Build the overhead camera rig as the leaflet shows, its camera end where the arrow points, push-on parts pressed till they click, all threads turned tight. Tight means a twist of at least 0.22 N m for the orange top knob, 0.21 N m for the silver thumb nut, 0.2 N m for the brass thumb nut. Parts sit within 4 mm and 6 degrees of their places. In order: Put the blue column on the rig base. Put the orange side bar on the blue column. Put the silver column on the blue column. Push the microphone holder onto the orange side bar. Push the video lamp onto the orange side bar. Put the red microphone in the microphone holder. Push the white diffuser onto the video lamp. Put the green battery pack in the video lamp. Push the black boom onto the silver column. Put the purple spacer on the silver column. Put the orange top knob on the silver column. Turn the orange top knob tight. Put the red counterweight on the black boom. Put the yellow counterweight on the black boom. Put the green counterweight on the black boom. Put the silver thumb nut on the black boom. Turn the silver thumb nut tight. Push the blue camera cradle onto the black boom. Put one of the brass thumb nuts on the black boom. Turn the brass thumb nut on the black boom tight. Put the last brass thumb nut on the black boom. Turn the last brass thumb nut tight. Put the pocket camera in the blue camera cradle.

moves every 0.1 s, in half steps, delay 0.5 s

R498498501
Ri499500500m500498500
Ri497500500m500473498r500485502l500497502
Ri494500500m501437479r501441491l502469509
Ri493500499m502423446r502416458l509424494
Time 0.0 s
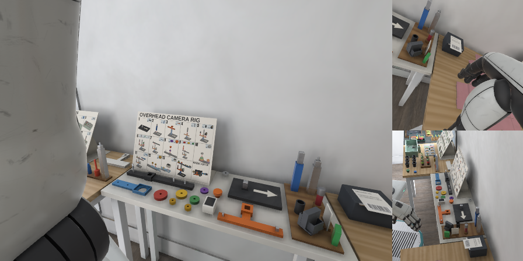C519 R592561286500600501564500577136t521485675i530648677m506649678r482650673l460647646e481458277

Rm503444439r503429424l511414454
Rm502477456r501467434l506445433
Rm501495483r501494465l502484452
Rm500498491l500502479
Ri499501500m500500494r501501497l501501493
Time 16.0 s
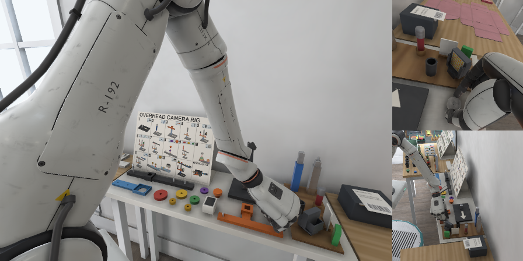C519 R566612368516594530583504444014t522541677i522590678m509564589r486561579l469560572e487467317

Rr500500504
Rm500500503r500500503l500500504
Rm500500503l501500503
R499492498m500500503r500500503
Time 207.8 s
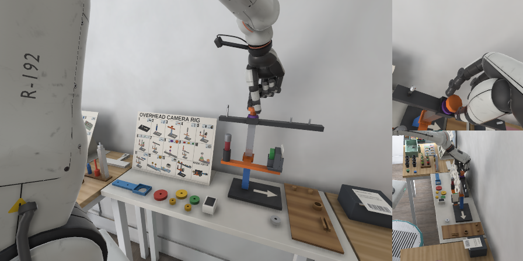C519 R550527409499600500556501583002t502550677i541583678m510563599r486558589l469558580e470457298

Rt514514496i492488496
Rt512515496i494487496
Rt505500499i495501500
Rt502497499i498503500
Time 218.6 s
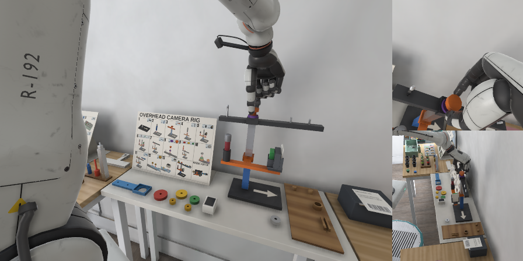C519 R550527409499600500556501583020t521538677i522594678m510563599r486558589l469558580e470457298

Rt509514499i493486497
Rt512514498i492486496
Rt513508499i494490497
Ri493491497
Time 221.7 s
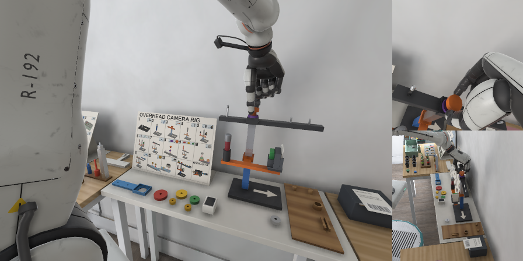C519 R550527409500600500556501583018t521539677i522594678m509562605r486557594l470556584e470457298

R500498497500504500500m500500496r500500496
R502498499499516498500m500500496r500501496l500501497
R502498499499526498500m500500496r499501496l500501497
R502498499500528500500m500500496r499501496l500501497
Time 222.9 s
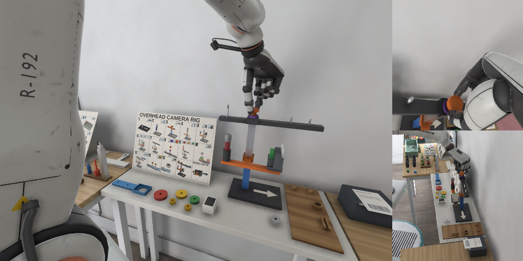C519 R550527409500600500575500566015t516541676i521592677m509562591r486558581l469559573e469457298

hold
hold
hold
Rt510534488i505470489
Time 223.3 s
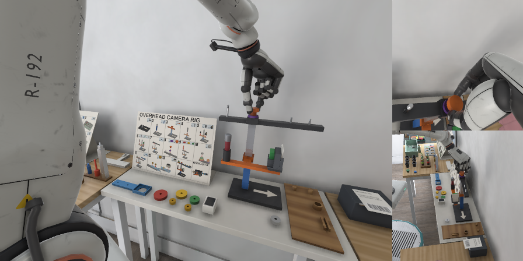C519 R550527409500600500581500559015t517541676i521591677m509563589r486560580l469559572e469457299

R500500497t505516496i502486496
R500498497t500499500i500501500
R500494497t500499500
R500490497t500499500i500502500
R500482497t501499500i500502500
R500470497t501497500i500503500
R499466496t503492500i500507500m500498507r500498506l501498505
R499478496t503494500i500505500m500497510r500498505l500498505
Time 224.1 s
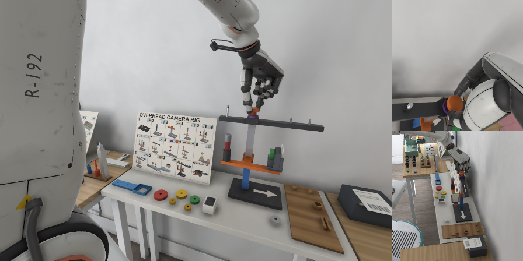C519 R550527409500600500580500560017t517539676i522592678m509564589r485561579l469559572e469457299

R499490498t503497500m500498511r501497510l500497508
Rm499500509r501499506l500499505
Rm500500503r500500505l501500504
Ri500501500m500501503r500499502l501500502
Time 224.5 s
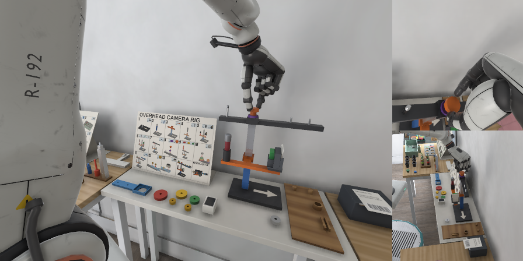C519 R550525409500600500580500559021t517537677i521595678m509564589r485561579l469559572e468457299

Rt500495501i499507502m500501502
Rt500481503i499522503r500499501l501499501
Rt501469502i500532501m500500502r500500502l501499501
Rt501461498i501538497r500500503l501500502
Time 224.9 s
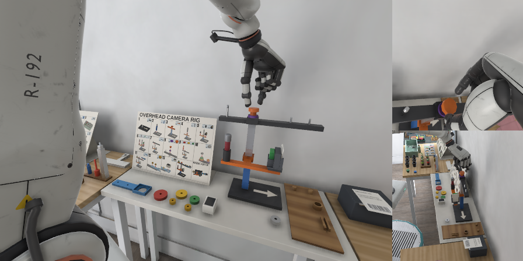C519 R550521409500600500581500559028t521531677i521600678m509561599r486558588l469556579e468457299

Rt501471496l500500502
hold
hold
Ri500501500
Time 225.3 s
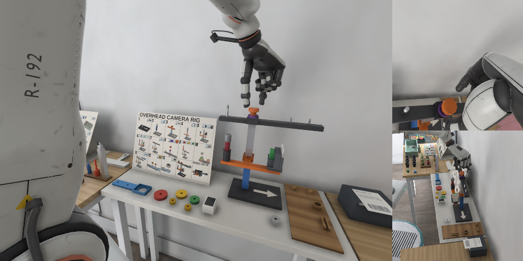C519 R550521409500600500581500559048t521520679i521616681m509562604r486557591l470556582e468457299

hold
hold
R482494494t500502501i500498501
R461488492500502500500t500507501i500494501
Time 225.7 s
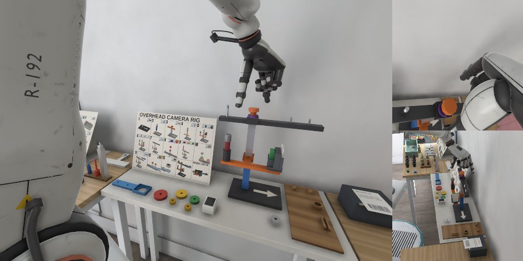C519 R550521409500600500581500559098t522485676i522648676m509562605r486557594l470556584e468457299

R440482491500504500500t500511501i500488501
R424480491500504500500t500513501i500489501
R408480486500506500500i500488500
R395480486500506500500i499488500
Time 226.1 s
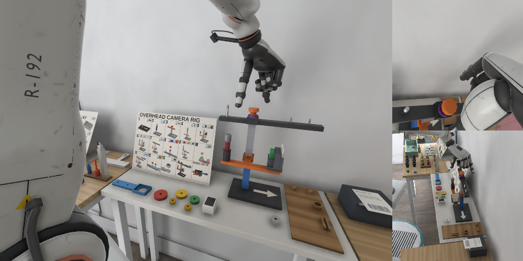C519 R549521409500600500581500559098t522485675i522647677m509562605r486557594l470556584e468457299

R389486485498506501500i499489500
R389492485498506501500t499501498i500488500
R389498485500506503500t499508499i500489499
R389500485498506504500t499510499i500489494
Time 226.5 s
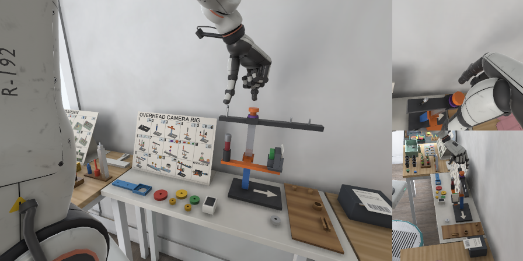C519 R536518408501600500582499557080t522497677i522634678m509562605r486557594l470556584e463455294

R393508487498506504500t500511500i500495498
R393522487498504504500t500512500i500496494
R407550489497504502500t500511498i500498496
R427576491497504502500t500510492
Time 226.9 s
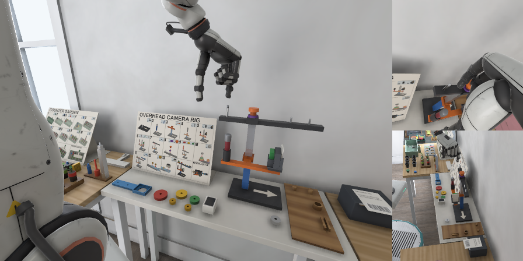C519 R512515405502600501585498552068t522501677i521619678m509562605r486557594l470556584e457454284

R447598494t501508498i501493498m500500499r500500499l501500499
R463606496t500498503i500500499m500500501r499500500l501500500
R473608495500502503500t500497504
R475610494l500500501
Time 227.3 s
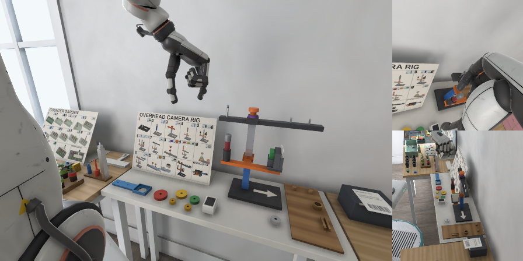C519 R489518402502600501587498549048t521516677i521609673m509562605r486557594l470556584e457455277

R473610495t500502495
R473606495t500506496i500497500m500500499
R473608495500502503500t501513499i502489498m500500496r500501497l500500497
R476608496t500500497i500501501m499500500r501500500l501500500
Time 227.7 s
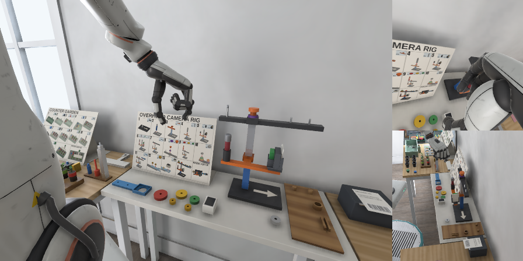C519 R478539401502600500588499547040t522522676i522606669m509562605r486557594l470556584e457454279

R476608496501502502500t499496497m500500501
R475608494t499493497i499507501m500500502
R473604495t499498498l500500501
R473602495t500500499
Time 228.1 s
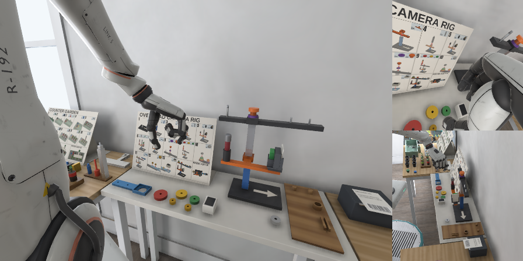C519 R472563401501600499589499546038t522525672i521607669m509562605r485557594l470556585e456455287

R479590496501502502500
R486566495
R492544496
R496528498
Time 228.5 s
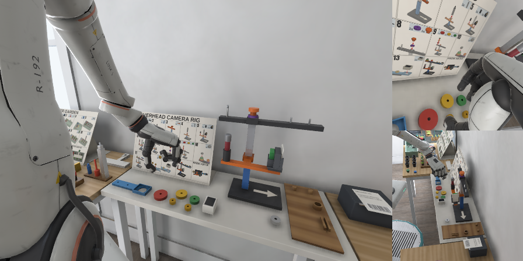C519 R467584400501600499589500545039t521524670i521608670m509562605r486557594l470555584e454456300

R499514498
hold
R502498499
hold
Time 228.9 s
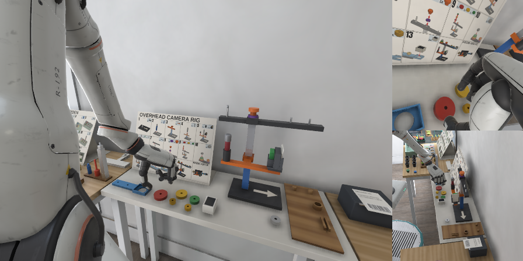C519 R463605399500600499590500544039t521524669i521608670m509562605r486557594l470555585e450461314

hold
hold
hold
R503498500
hold
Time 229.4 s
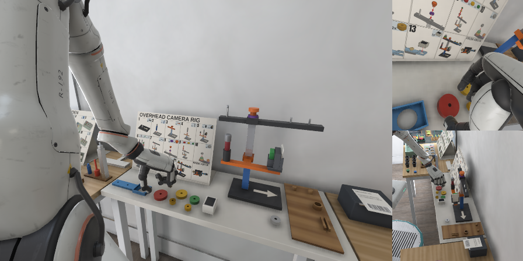C519 R462607399500600500590500544039t521524669i521608670m509562605r486557594l470555585e449462317

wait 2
R500516497
R500532497
R500534497
R500524497502500499500
R500518497
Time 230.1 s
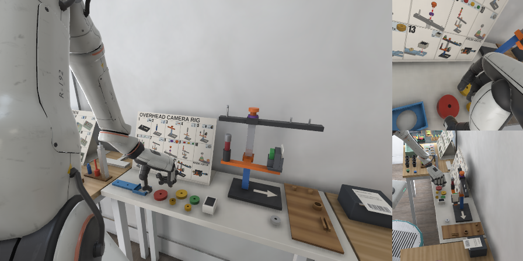C519 R463607400500600500590500544039t521524669i521608670m509562605r486557594l470555585e449462317

R502512499
R502508499
hold
hold
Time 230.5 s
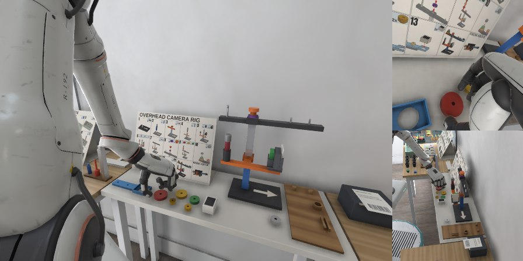C519 R462612399500600499590500544039t521524669i521608670m509562605r486557594l470555585e448464322

Rt502499500
R503506498500500497500t502501497i500497495
R503512498t502504491i501495491
R502516499t502505491i501495491
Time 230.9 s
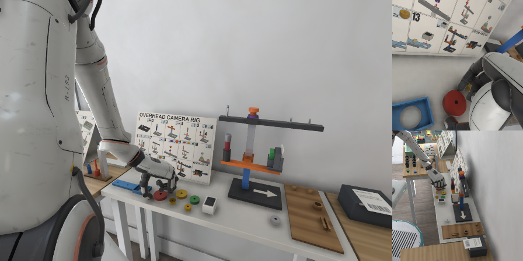C519 R462615400500600500590500544039t520525668i521608670m509562605r486557594l470555585e448465323

R502514499t502505491i502496492
R502510499t501505494i501496495
R502508499i501496497
R502506499t499501503i500498500r499500499l500500499
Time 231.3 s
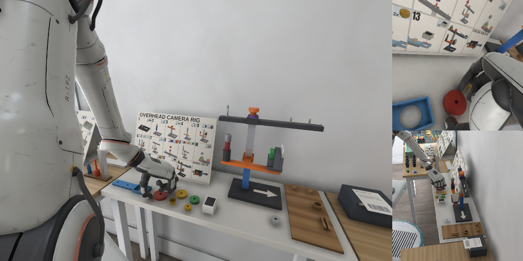C519 R462615399500600499590500544037t521525666i522606667m509562605r486557594l470555585e448465324

Rt500507502i501492499m500500496r499501496l500501497
R500504497t501515500i502486497r500500496l501501496
Rt501517498i502484495m500500495r500500496l501501496
Rt502517496i503484493m500500495r500500496l501501496
